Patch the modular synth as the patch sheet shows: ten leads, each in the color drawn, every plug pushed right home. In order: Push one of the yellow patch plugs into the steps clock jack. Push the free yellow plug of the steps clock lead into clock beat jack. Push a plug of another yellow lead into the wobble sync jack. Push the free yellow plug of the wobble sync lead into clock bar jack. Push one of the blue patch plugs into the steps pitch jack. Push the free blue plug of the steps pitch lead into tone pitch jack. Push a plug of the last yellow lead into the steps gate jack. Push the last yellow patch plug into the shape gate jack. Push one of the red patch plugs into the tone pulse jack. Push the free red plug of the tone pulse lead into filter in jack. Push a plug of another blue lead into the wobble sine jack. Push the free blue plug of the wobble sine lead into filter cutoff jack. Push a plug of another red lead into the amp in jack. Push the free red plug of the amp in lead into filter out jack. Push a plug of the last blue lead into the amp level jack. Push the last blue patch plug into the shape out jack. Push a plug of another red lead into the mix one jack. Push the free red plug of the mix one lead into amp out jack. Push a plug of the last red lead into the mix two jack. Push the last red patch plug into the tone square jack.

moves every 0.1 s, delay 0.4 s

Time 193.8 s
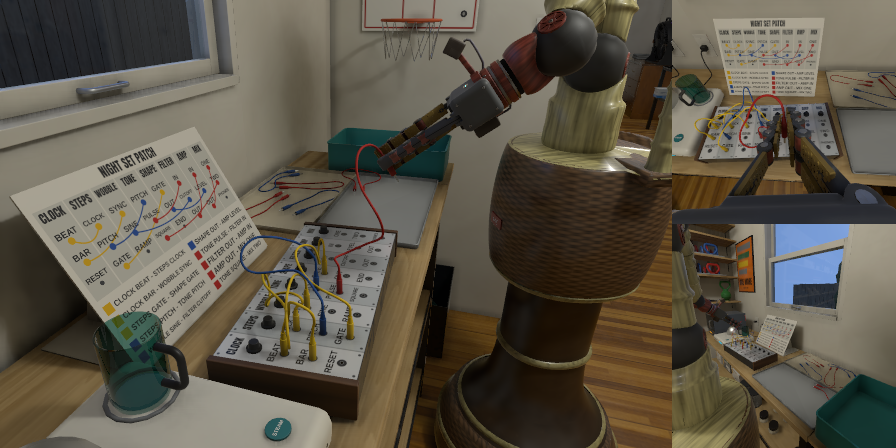C525 R516553431426565517522499598008e617445487

R492557507497500489500
R503556502498500493500
R507547500
R507530501501500507500
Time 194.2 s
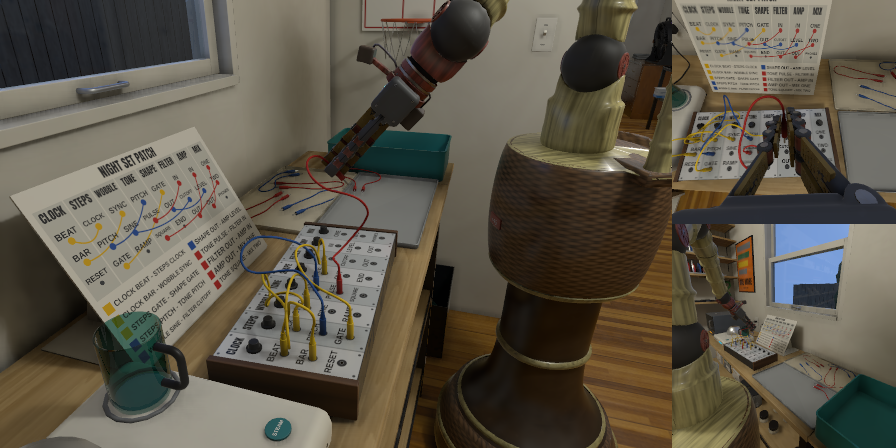C525 R498565440440579514522499598008e602448486

R505516502504500517500
R504506501506500524500
R504505500508500531500
R502505499509499536500
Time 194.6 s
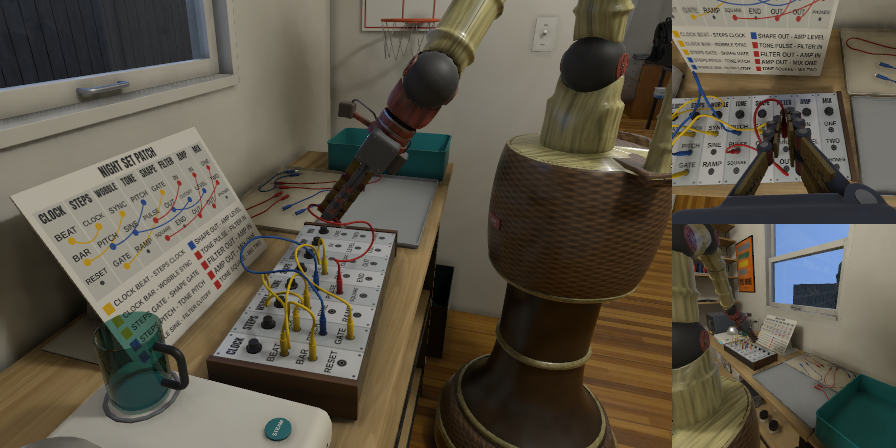C525 R498584440445582514522498598008e596454482

R503506498509499539500
R503505498508499539500
R505506498507499533500
R506507499505499525500
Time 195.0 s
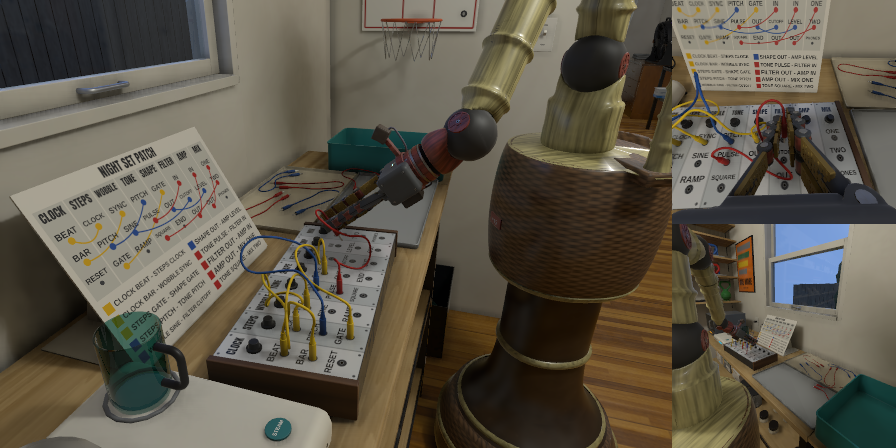C525 R499588441417551521523498597008e602473477

R505505500503499514500
R504503501
R503500501
hold
